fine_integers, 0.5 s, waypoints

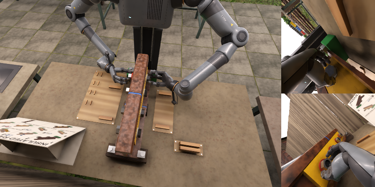R 328 -64 115, 1 100 0, 99 -1 12, 46, tips 17 16 124, 26 78 125, 6 78 125, -13 40 66. L 328 68 114, -1 -100 0, 96 -1 27, 46, tips 17 -15 124, 26 -78 125, 6 -78 125, -13 -41 67. Base. Camera 840 87 795, -51 -8 -86, -15 99 0
32820,-6379,11487,-11534,-12961,-13072,4584,1678,1566,12361,2639,7817,12460,560,7784,12489,-1313,4046,6629,32777,6761,11362,13348,10007,-10051,4642,1714,-1534,12371,2637,-7806,12504,560,-7845,12487,-1313,-4053,6681,0,0,0

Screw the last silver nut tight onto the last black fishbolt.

32891,-6464,11481,-11710,-12692,-12816,3350,1680,2168,12364,2618,7087,12462,560,6933,12490,-1330,4045,6640,32944,6564,11348,13439,9770,-9751,3293,1716,-2234,12375,2514,-6960,12506,560,-6989,12488,-1323,-4050,6612,3,0,1
